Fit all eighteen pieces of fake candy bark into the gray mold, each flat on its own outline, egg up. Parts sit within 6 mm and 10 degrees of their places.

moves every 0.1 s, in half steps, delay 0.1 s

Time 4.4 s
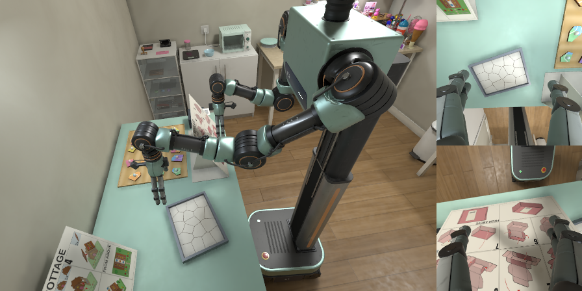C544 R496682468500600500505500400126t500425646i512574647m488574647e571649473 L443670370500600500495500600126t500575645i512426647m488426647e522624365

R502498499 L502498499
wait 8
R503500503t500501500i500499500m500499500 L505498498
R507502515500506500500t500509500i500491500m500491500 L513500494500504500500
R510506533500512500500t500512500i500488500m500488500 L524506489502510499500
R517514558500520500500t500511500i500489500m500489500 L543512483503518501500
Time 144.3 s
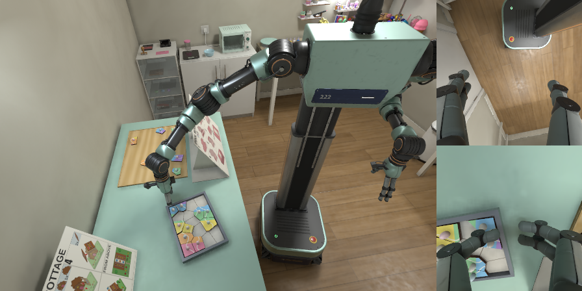C544 R436721389500600500472500596026t500478630i512521631m488520630e485627441 L668712393497600501519500598126t500575645i512426647m488426647e686644469

hold
B500499499
B496495490
B488487473
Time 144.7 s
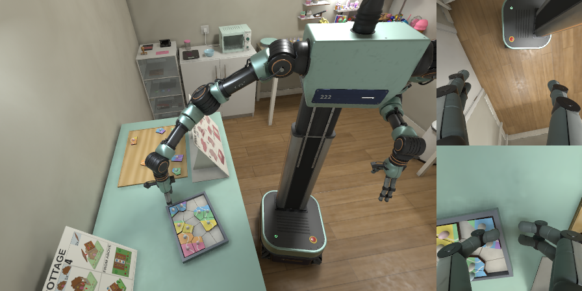C544 R435721389500600500472500596026t500477630i512521630m488521630e484626441 L668713392497600501519500598126t500575645i512426647m488426647e686644469

B479478454
B474471441
B472469437
B473470439
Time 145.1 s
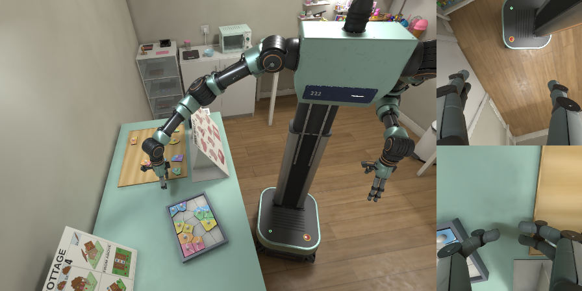C544 R425720417500600500483500598026t500477630i512521630m488521630e479626463 L657713394497600502530499595126t500575645i512426647m488426647e682644469

B479477452
B486485468
hold
hold
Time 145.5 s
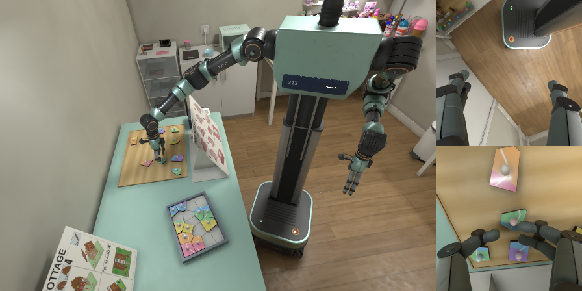C544 R413721457500600499497501600026t500477630i512521630m488521630e474626493 L639712401498600501543500590126t500575645i512426647m488426647e677644469

hold
hold
hold
hold
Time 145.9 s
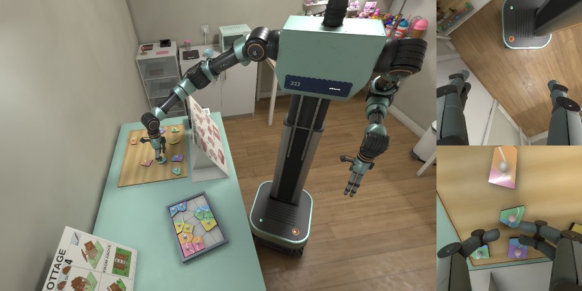C544 R414720455500600500497500600026t500477630i512521630m488521630e474626493 L640713399497600502544500590126t500575645i512426647m488426647e677644469

hold
hold
hold
hold
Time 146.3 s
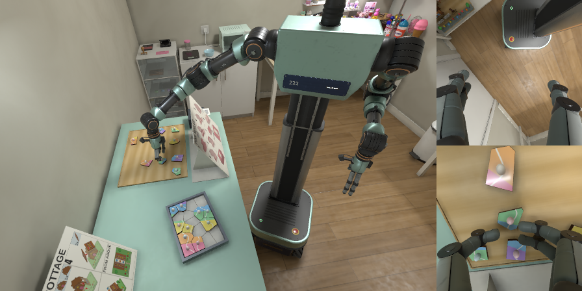C544 R414721456500600500497500600026t500477630i512521630m488521630e474626493 L640712400497600501543500590126t500575645i512426647m488426647e676644469

R503514503t500502499i500499500m500499500
R503530507t500506499i500495500m500495500
R503538507t500505500
R503534503t500504500i500495500m500495500
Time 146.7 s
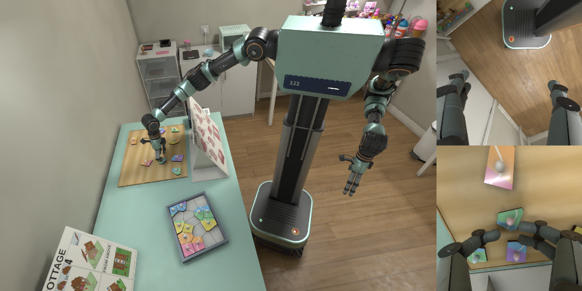C544 R414724457500600500497500600023t500479629i512520630m488520630e475629492 L640713400497600502543500590126t500575645i512426647m488426647e676644469

R504524500t500503500i500495500m500495500
R504512498i500495500m500495500
R502504499t500503500i500495500m500495500
Rt500503500i500495500m500495500
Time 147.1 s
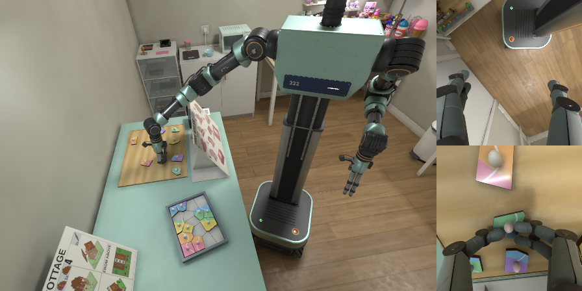C544 R414729457500600500497500600013t500484629i512514630m488514630e477633488 L640712400497600502544500590126t500575645i512426647m488426647e676644469

Rt500504500i500495500m500495500
Rt500504500i500495500m500495500
Rt500499500i500501500m500495500
Rt500501499i500498499m500500499
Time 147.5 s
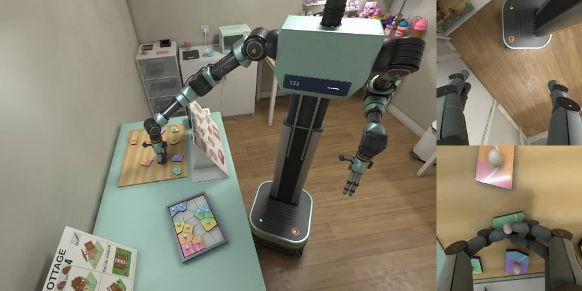C544 R414729457500600500497500600006t500486630i512511631m488508630e477633487 L640712400497600502544500590126t500575645i512426647m488426647e676644469

R501496502t500503498i500497498m500500499
R501486502t500504498i500496498m500500499
R502472499500498500500
R506456484500492500500
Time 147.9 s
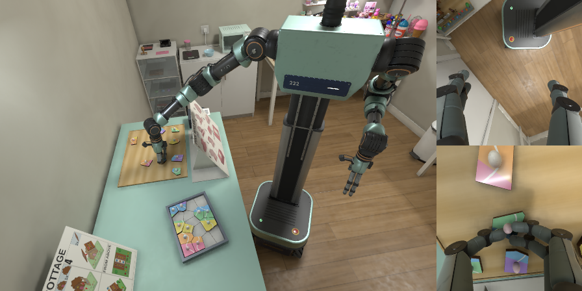C544 R414729457500600500497500600005t500486630i512511631m488507630e477632488 L640712400497600502543500590126t500575645i512426647m488426647e676644469

R510446467500482500500
R514448443500468500500
R517454420500456500500
R522462398500444500500
